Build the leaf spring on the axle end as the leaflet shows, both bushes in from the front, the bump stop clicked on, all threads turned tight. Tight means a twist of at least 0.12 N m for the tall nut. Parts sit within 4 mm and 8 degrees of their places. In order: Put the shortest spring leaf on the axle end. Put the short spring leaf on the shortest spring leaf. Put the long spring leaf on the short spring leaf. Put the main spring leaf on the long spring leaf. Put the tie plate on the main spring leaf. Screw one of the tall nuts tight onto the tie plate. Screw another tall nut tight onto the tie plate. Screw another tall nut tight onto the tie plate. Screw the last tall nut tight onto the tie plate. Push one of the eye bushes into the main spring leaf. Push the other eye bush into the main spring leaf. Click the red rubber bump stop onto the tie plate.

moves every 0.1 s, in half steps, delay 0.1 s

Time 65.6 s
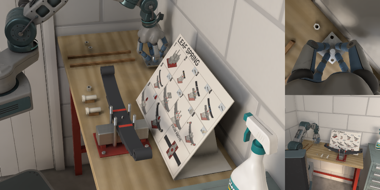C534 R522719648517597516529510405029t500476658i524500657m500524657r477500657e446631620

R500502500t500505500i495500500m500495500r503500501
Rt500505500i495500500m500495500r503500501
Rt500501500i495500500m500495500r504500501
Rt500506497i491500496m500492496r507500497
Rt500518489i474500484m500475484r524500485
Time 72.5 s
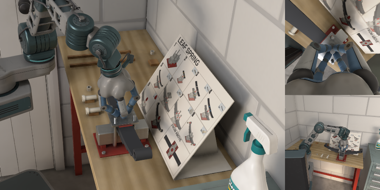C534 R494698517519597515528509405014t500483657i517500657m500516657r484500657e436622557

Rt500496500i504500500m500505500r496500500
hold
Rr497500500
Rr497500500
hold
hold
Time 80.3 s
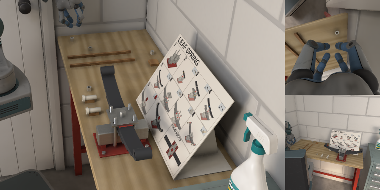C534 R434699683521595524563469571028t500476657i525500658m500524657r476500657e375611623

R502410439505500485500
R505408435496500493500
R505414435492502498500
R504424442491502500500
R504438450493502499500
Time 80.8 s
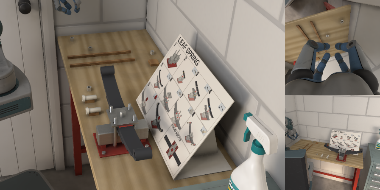C534 R434676666530592526560461570028t500476657i524500658m500524657r476500657e359608607

R506450458
R504462466
R503472473
R502484483
R501494493
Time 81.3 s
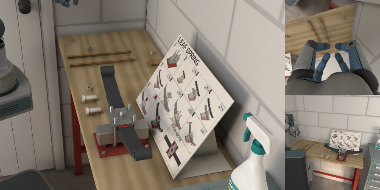C534 R435665657530592523560462570028t500476657i524500658m500524657r476500657e354609604

hold
hold
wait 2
B499500496
B495500486
B489500470
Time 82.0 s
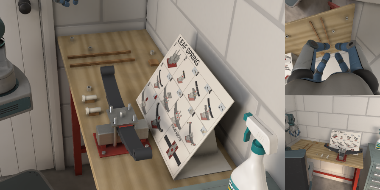C534 R435665656530593523561463570028t500476657i524500658m500524657r476500657e354609604

R501498497 B483501454
B479501440
B476502433
R502500499 B474502428
B473502427
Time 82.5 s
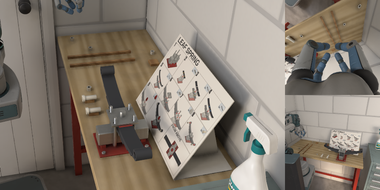C534 R442665638534593517572463559028t500476657i524500658m500524657r476500657e353609601

B474502430
B477502436
B481502446
B485501459
B490501475
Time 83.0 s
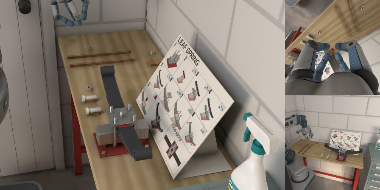C534 R448665608537593508585463538028t500476657i524500658m500524657r476500657e352609596

R498500501 B497501490
R499500503 B506501491
B518500477
R504502500 B530500458
B539499444
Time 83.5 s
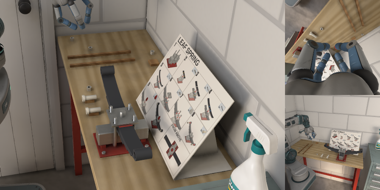C534 R452664602538592506587462533028t500476657i524500658m500524657r476500657e356609596

B543498436
R501500497 B545498433
B543498439
B537498447
B527499460
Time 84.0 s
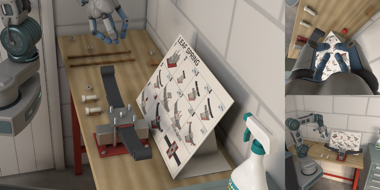C534 R487665575538593496592463510028t500476657i524500658m500524657r476500657e389609593

R497498502 B515500479
hold
hold
R498498501
hold
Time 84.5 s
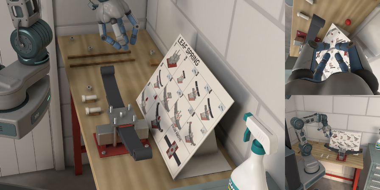C534 R493665568538592494593463505028t500476657i524500658m500524657r476500657e400609591

hold
hold
hold
hold
B495500508
B487500523
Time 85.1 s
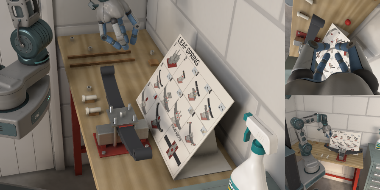C534 R493665568538593494593463505028t500476657i524500658m500524657r476500657e400609591

B477499541
R495498503 B470498556
B465498564
B462498566
R500500500 B463498565
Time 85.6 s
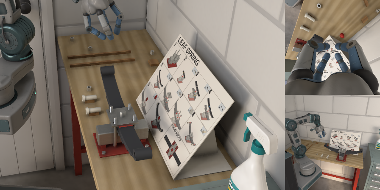C534 R476665588538593500591463520028t500476657i524500658m500524657r476500657e380609595

B467498560
B473498548
R503500498 B482499532
B492499514
R505502497 B500499507
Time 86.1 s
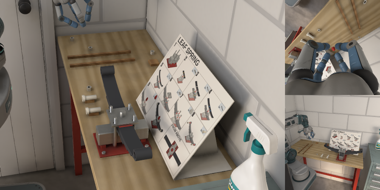C534 R450664608537592508585462537028t500476657i524500658m500524657r476500657e355609596

R505502497 B506499515
R500500500 B510500532
B513500548
B517500559
B520501566
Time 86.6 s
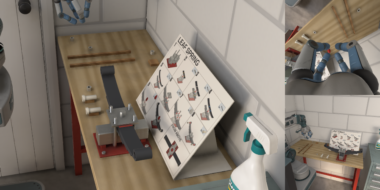C534 R449665615536593511582463543028t500476657i524500658m500524657r476500657e355609597

R501500502 B521501571
B521501572
B520501570
B518501565
B516501556
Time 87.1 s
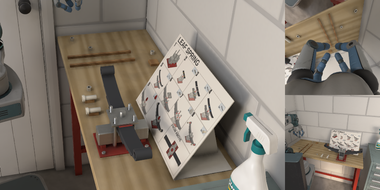C534 R439665645532593520567463565028t500476657i524500658m500524657r476500657e353609601

B513500544
R502500499 B509500530
B505500515
R502500496
hold
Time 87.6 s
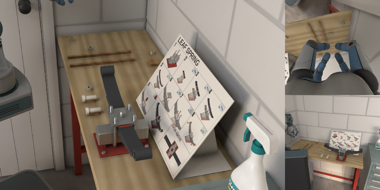C534 R430665659529593525556463574028t500476657i524500658m500524657r476500657e352609602

hold
hold
hold
R501502502
R500510509
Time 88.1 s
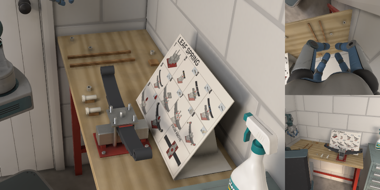C534 R430665659529593525556463574028t500476657i524500658m500524657r476500657e352609603

R498524522
R498542538499498498500
R497560552
R499578563503496498500
R496592566506494499500
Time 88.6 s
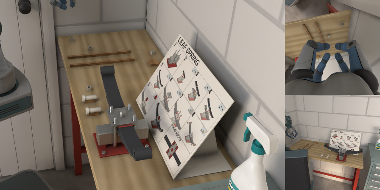C534 R430673666529593524556463574028t500476657i524500658m500524657r476500657e356609604

R495598565507494501500
R498596561507496501500
R499586551507496501500
R500576541507496501500
R503562530
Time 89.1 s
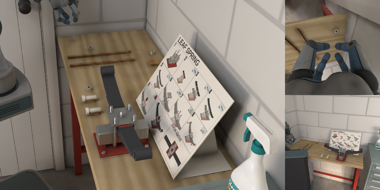C534 R430697683528591530552460575028t500476657i524500658m500524657r476500657e367609615

R507550524
R507538517502498499500
R506526510
R503514505
hold
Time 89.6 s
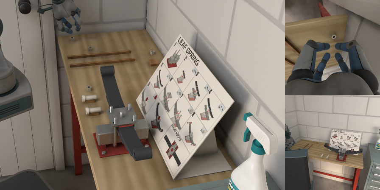C534 R431710688527591532551458575028t500476657i524500658m500524657r476500657e374611623

hold
hold
hold
R495496496490496506500t500487500i513500500m500513500r487500500
R491492492478492515500t500475500i524500500m500525500r475500500
R490490490469490522500i523500500m500524500r476500500
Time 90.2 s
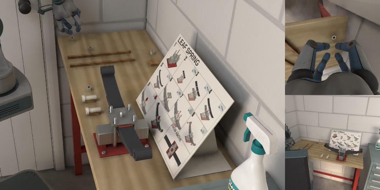C534 R431710688526592530551460576033t500474657i526500658m500526657r475500657e374611623

R488492491464488525500t500486500r484500500
R480496489465480524500
R473502485471474519500
R480514489482474513500
R490524494489482509500i501500500e513514523
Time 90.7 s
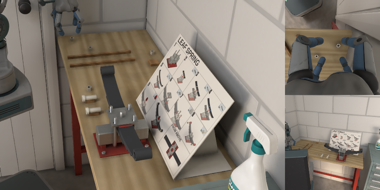C534 R425709685504600505542494590079t500451657i549500658m500549657r451500657e382613630

R499520498494490506500
hold
hold
hold
hold
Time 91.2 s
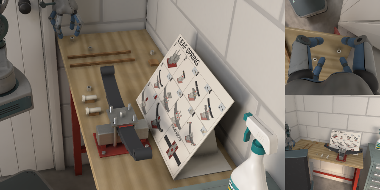C534 R424712684500600500534500594080t500451657i549500658m500549657r451500657e384615634

R499510507
R500520516
R499530519
R500534516
R499530510
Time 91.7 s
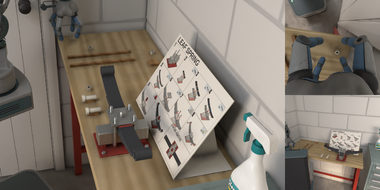C534 R424717687500600500534500594080t500451657i549500658m500549657r451500657e385617636

R499526503
R500522500
R500520500
R501516497
R501512493
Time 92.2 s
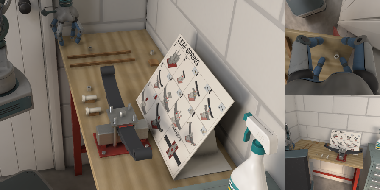C534 R424724688500600500534500594080t500451657i549500658m500549657r451500657e388619639

R500506488
R499502487
R499500487
R501500486
R501500490
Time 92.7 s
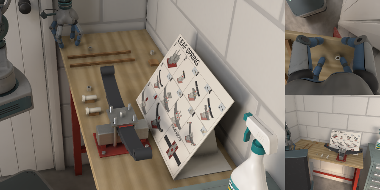C534 R424725685500600500534500594080t500451657i549500658m500550657r451500657e387619638

hold
hold
hold
R501486502
R501470502
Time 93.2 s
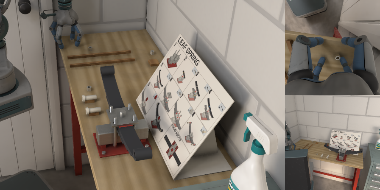C534 R424725684500600500534500594080t500451657i549500658m500550657r451500657e387618638

R499456503
R499452503502500499500t500506500i494500500m500494500r506500500
R501454502508498493500t500512500i488500500m500488500r512500500
R503460501514498488500t500512500i488500500m500488500r512500500
R503470498523498480500t500512500i487500500m500488500r512500500
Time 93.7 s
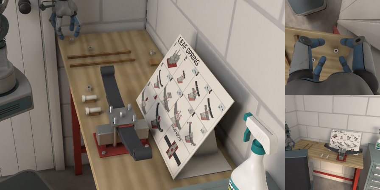C534 R424715685502600503533497594070t500456657i545500658m500545657r455500657e384615633

R505478497530496476500t500511500i487500500m500488500r512500500
R508482498533494472500t500511500i487500500m500488500r512500500
R511484503533494472500t500503499i494500498m500495498r505500498
R518492515520492479500t500514494i478500490m500478490r522500490
R522500522509490488500t500504499i493500498m500494498r506500498
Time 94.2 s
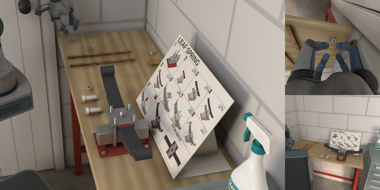C534 R427708686524592530524464590036t500472657i526500657m500528657r473500656e372610621

R520512523503492494500t500515494i477500489m500478490r522500490
R512518514501494497500t500497504i508500505m500506505r493500505
R505514504t500504499i493500498m500493498r507500498
R501506502t500492504i512500506m500511506r489500506
Rt500495502i509500504r492500504
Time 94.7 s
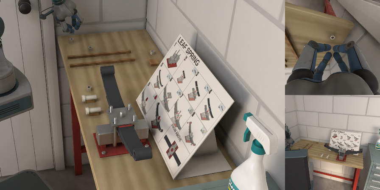C534 R431711690526591533518461591014t500481655i514500653m500515653r485500653e375611623

hold
hold
R497504502491500508500
R494510506479500516500
R496516509472500523500
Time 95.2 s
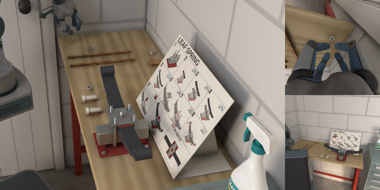C534 R430711690523593529519466592028t500476657i524500658m500524657r477500657e375611624

R498518508466500526500e546528557
R498520505465500527500
R498526504468500525500
R501530502481500515500
R501530502492500507500
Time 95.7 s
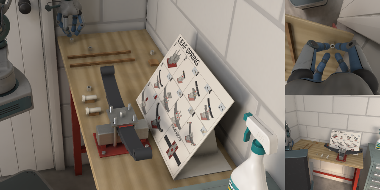C534 R428717691501600501523498597029t500476657i524500658m500524657r476500657e388618638

R497526499
R498524501
R500522500
R500518500
R502512499
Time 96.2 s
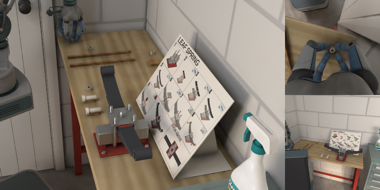C534 R428724691500600500523500597029t500476657i524500658m500524657r476500657e391621642

R502504499
hold
hold
Rt500505500i495500500m500496500r505500500
hold
Rt500505500i495500500m500496500r505500500
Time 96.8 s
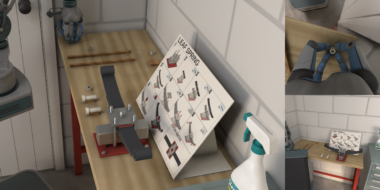C534 R428725691500600500523500597027t500477657i523500658m500523657r477500657e392621642

Rt500505500i494500500m500496500r505500500
Rt500505500i495500500m500496500r505500500
Rt500505500i494500500m500496500r505500500
Rt500501500i497500499m500499500r502500499
Rt500506496i489500494m500491495r510500494
Rt500511493i481500488m500482490r518500489
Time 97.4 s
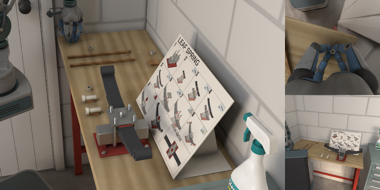C534 R428725691500600500523500597016t500484658i517500659m500518658r483500658e391621642

Rt500515491i476500485m500478487r523500486
Ri477500486r522500487
Rt500513493i478500487
hold
hold
R500486500
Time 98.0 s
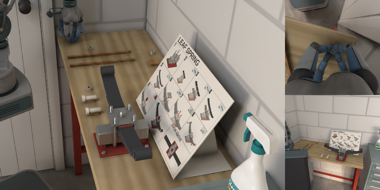C534 R428725691500600500523500597012t500485656i515500657m500517657r484500657e392621642

R500474500
R501464497
R503458489502498499500
R511450466508496493500
R518446439515494487500
